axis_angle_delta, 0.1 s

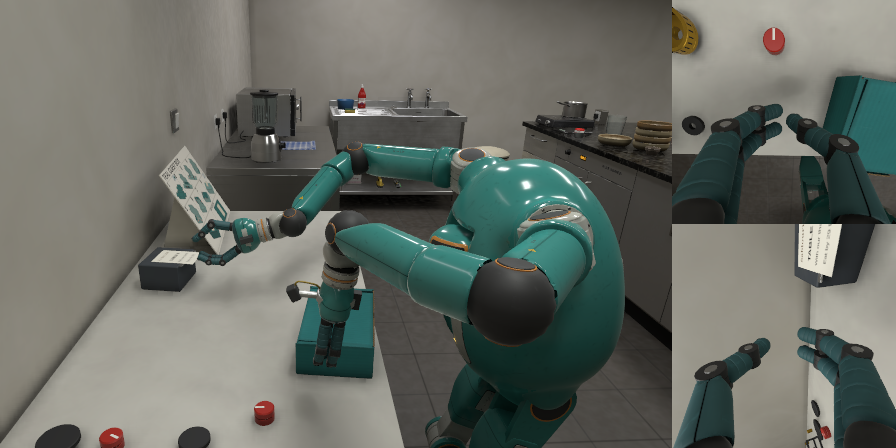R 718 -149 151, 96 11 -24, -24 3 -97, 30, tips 0 -24 146, 12 23 146, -12 23 147. L 415 251 121, 15 0 -99, 0 -100 0, 3, tips 0 11 145, 12 -9 146, -12 -9 146. Base. Camera 426 954 636, -4 -93 -36, -100 3 2

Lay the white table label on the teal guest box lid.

right position: -0.4 -3.3 -0.8; rotation: -0.22 0.11 -0.97 7.4; gripper: 3.0; thumb: 0.0 0.0 0.0; index: 0.0 0.0 0.0; middle: 0.0 0.0 0.0
left position: 0.0 0.0 0.0; gripper: 0.4; thumb: 0.0 0.0 0.0; index: 0.0 0.0 0.0; middle: 0.0 0.0 0.0
base: 0.0 0.0 0.0
